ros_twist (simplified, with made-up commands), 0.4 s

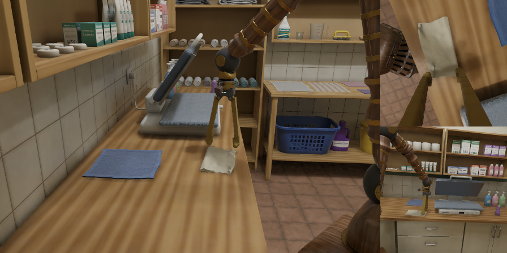R 586 140 943, -2 5 -100, 84 55 1, 84. Camera -241 1030 1415, 72 -62 -32, -65 -76 0

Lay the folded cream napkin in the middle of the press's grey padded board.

twist: {linear: {x: 0.000, y: 0.000, z: 0.038}, angular: {x: 0.00, y: 0.00, z: 0.00}}
gripper: {position: 0.084}
